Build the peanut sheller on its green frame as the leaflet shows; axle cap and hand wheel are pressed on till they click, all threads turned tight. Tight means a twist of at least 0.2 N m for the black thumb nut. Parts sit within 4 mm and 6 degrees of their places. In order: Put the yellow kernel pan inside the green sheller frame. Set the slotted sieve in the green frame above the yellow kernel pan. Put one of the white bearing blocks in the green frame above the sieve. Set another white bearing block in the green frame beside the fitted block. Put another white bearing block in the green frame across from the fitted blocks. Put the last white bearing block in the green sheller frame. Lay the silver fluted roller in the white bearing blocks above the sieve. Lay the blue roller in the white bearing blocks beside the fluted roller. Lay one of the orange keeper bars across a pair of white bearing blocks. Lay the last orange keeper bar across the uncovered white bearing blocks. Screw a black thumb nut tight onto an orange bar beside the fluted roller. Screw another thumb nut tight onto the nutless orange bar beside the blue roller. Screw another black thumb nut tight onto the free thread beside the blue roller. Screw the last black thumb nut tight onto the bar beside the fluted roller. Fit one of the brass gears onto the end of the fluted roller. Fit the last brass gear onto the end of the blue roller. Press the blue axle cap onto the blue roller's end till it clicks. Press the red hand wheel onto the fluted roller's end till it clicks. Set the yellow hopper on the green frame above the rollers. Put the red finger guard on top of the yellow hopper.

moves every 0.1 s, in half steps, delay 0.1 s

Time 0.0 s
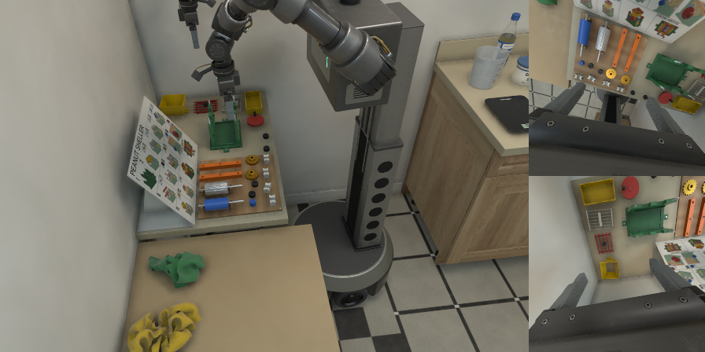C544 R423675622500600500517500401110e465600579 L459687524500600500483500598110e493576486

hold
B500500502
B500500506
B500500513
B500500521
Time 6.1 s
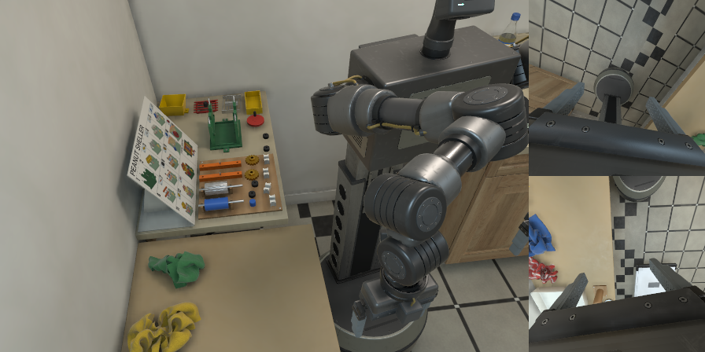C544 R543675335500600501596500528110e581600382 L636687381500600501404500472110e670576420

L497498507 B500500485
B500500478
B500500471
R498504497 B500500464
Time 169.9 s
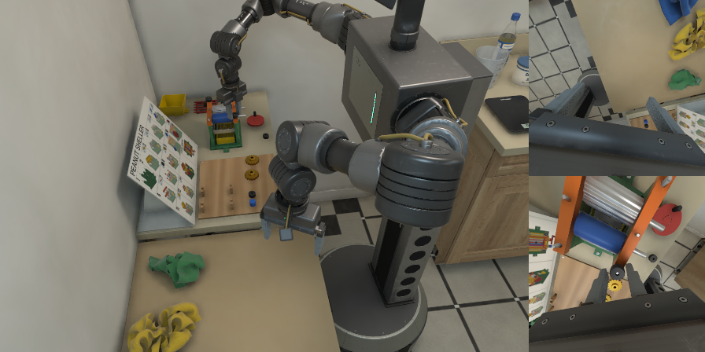C544 R457729571500600500564500577032e493633613 L503687388500600500409500541110e543596345

R501498502500372500500
R500498500500370500500
R502502499500372500500
R500500500500372500500e501504502
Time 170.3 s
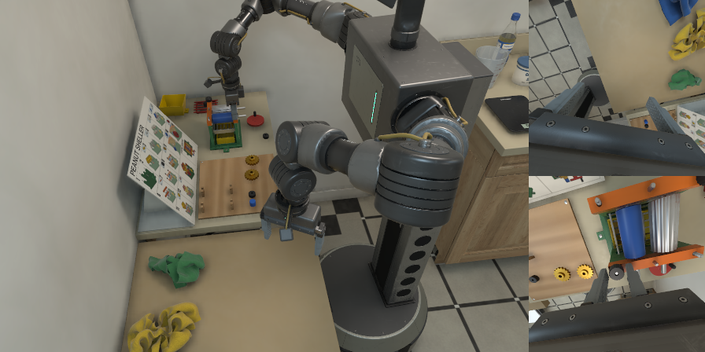C544 R457729571500600500481500598032e492631612 L503687388500600500409500541110e542596345

R500500500500370500500
R500500500500372500500
R500500500500372500500
R500500500500370500500e500500500
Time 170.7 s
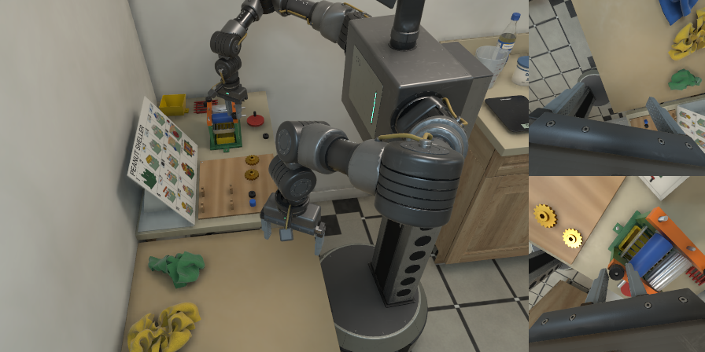C544 R457729571500600500411500546032e492631612 L503687388500600500409500541110e542596345

R500498500500372500500
R500498500500380500500
R500500500500420500500
R502500499500466500500
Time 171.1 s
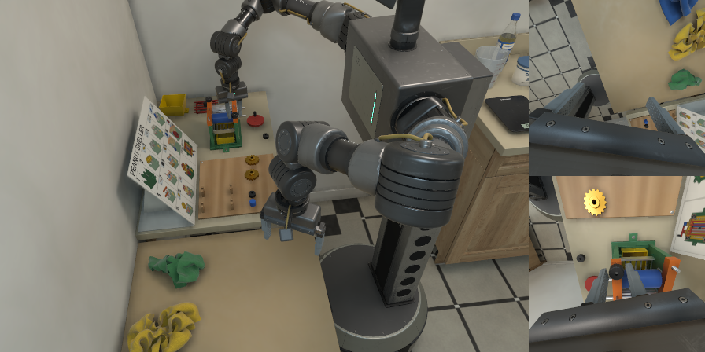C544 R457729571500600500407500464032e492630612 L503687388500600500409500541110e543596345

hold
hold
hold
R500500500500510500468
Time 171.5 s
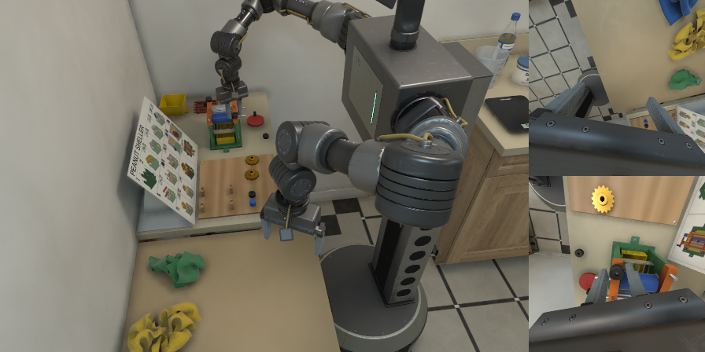C544 R457729571500600500409500458032e492630612 L503687388500600500409500541110e543596345

R500500500500524500500
R500500500500562500500
R500500500500600500500
R500500500500622500500e502508503
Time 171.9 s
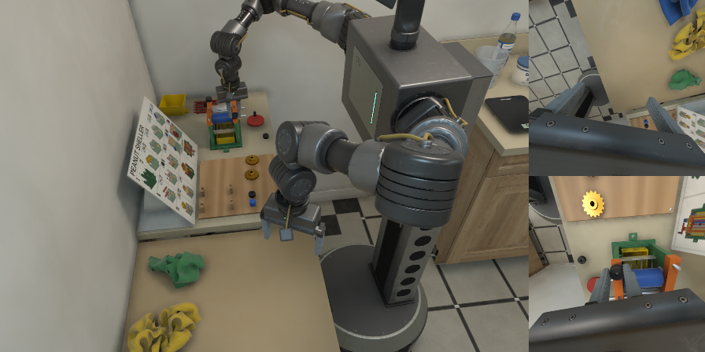C544 R457729571500600500401500485023e492631612 L503687388500600500409500541110e543596345

R500500500500628500500
R500500500500630500500
R500500500500628500500
R500500500500628500500e501508502
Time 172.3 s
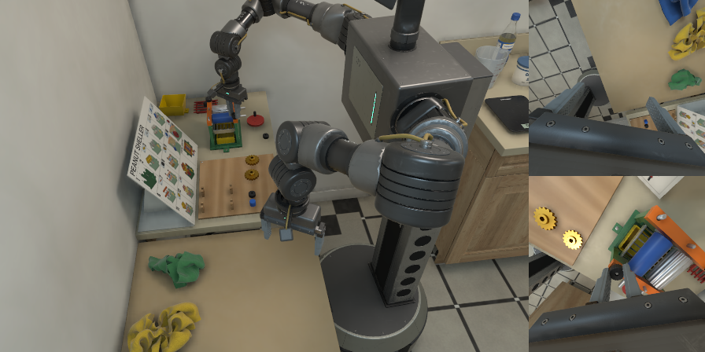C544 R457729571500600500426500568022e493633613 L503687388500600500409500541110e543596345

R500500500500628500500
R500500500500628500500
R500500500500630500500e501506502
R500500500500628500500
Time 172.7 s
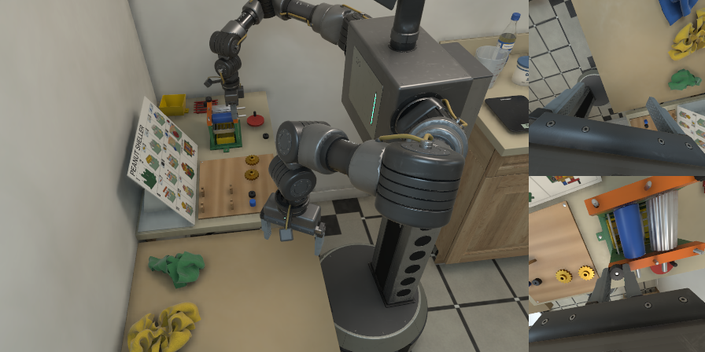C544 R457729571500600500506500600022e493635613 L503687388500600500409500541110e543597345

R500500500500630500500
R500500500500630500500
R502500499500628500500
R500500500500628500500e501504502
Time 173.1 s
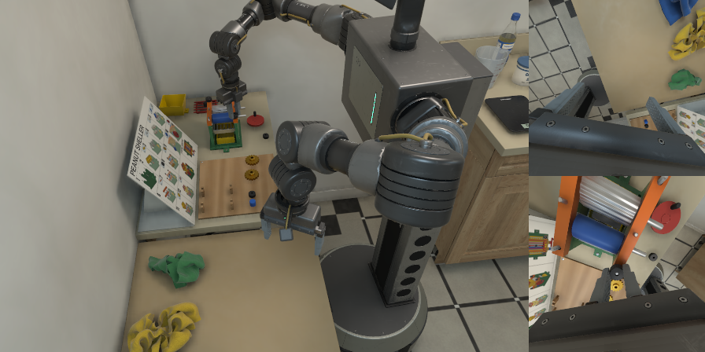C544 R457729571500600500582500557022e493637614 L503687388500600500409500541110e543596345

R500500500500628500500e499492498
R500500500500630500500e498488497
R500500500500630500500
R499500498500630500500
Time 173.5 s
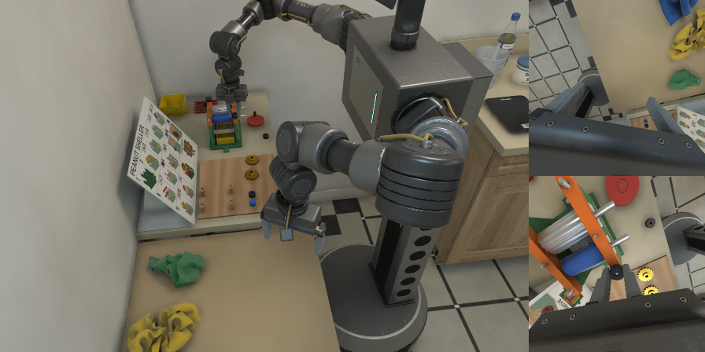C544 R457729571500600500596500473022e493637614 L503687388500600500409500541110e543596345

R499500498500630500500e501510502
R499500498500630500500e498494497
R500500500500630500500
R500500500500630500500e501494502
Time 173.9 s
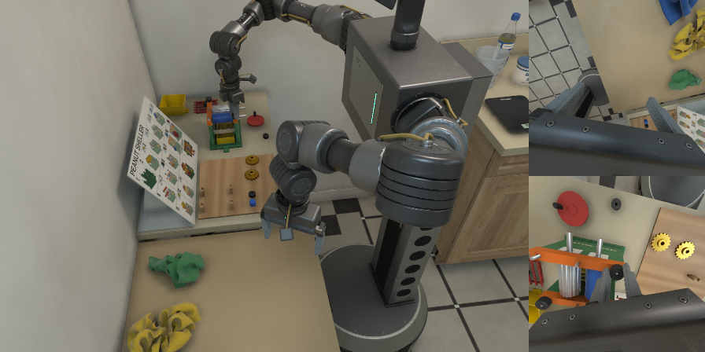C544 R457729571500600500539500408022e494638614 L503687388500600500409500541110e543597345

R500500500500620500500
R500500500500578500500
R500500500500534500500
hold
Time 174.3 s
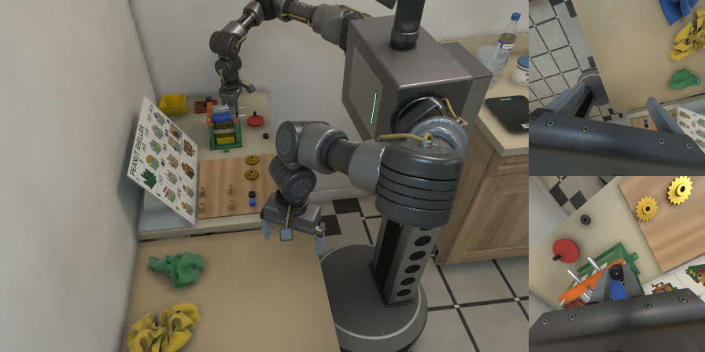C544 R457729571500600500472500404022e494638614 L503687388500600500409500541110e543596345

hold
R500500500500492500510
R500500500500476500509
R500500500500438500500
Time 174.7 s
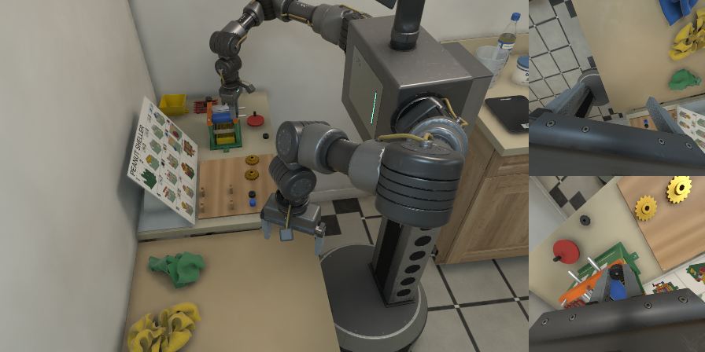C544 R457729571500600500474500403028e494638614 L503687388500600500409500541110e543596345

R500500500500398500500
R500500500500376500500e498490497
R500500500500372500500
R500498500501370502500
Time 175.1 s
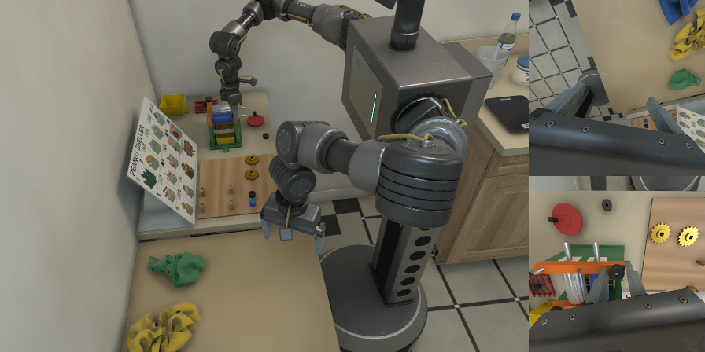C544 R457729571500600500542500409031e493637614 L503687388500600500409500541110e543596345

R500498500500372500500e498488497
R500500500500374500500
R500500500500372500500e497484495
R500500500500370500500
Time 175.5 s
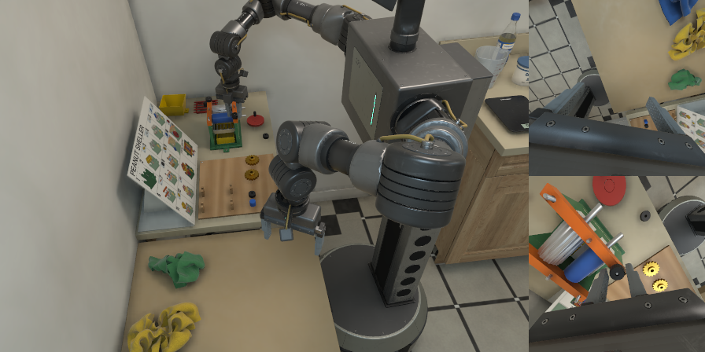C544 R457729571500600500597500475031e493635613 L503687388500600500409500541110e543597346

R500498500501368502500
R500500500500370500500e498486497
R500500500500372500500
R500500500500370500500
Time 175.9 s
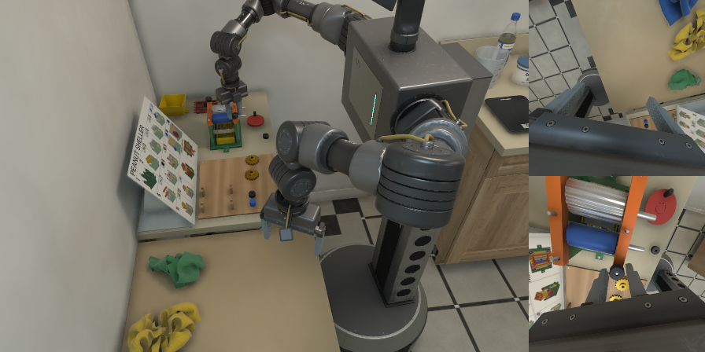C544 R457729571500600500586500551031e493633613 L503687388500600500409500541110e543597346

R502500499500370500500
R500498500500372500500
R500500500500372500500
R500500500500370500500
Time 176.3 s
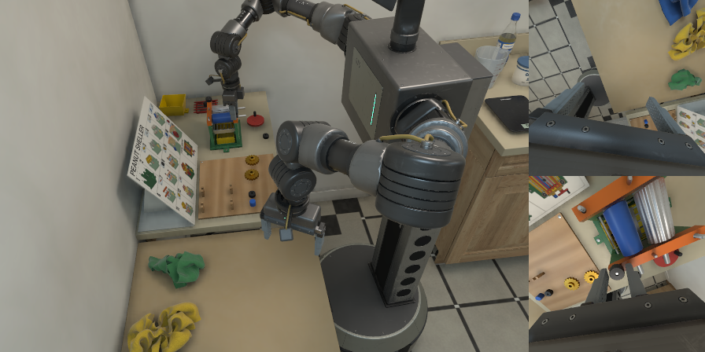C544 R457729571500600500514500599031e492631612 L503687388500600500409500541110e543597346

R502500499500370500500
R500498500500372500500e502500503
R500500500500370500500e500510504
R500500500500372500500
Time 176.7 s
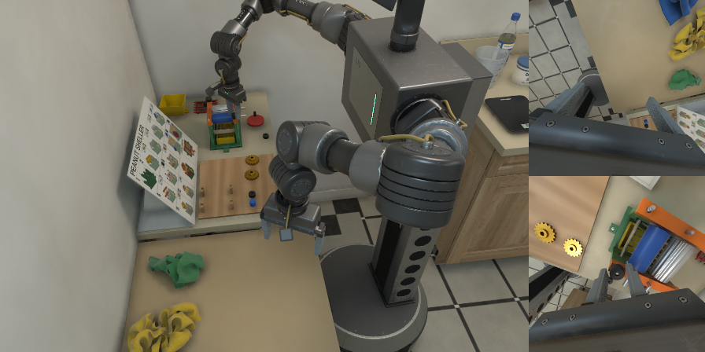C544 R457729571500600500431500572031e492630611 L503687388500600500409500541110e543597346

R501502502500372500500
R500502500500372500500
R500498500500380500500e504502502
R502498499500420500500
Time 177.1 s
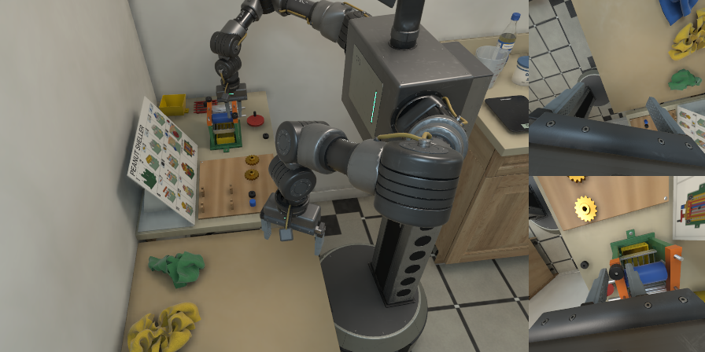C544 R457729571500600500402500482031e492631612 L503687388500600500409500541110e542596345

R501500502500466500500
hold
hold
hold
